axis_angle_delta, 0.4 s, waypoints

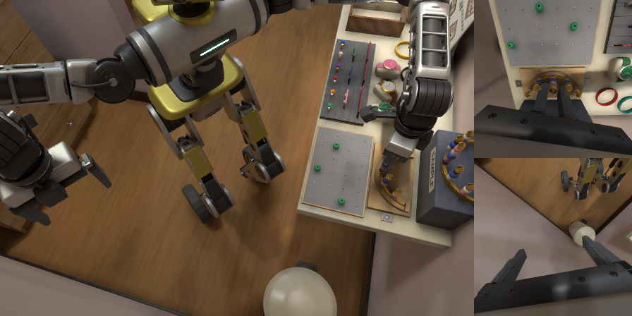R 252 -392 272, 0 0 -100, 0 100 0, 110. L 487 212 109, 0 0 -100, -42 91 0, 19. Base. Camera 627 -238 812, -43 20 -88, 56 82 -9

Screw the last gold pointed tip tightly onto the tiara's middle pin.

right position: 0.0 0.0 0.0
left position: 0.0 0.0 0.0; rotation: -0.01 0.00 1.00 52.4
base: 0.0 0.0 0.0
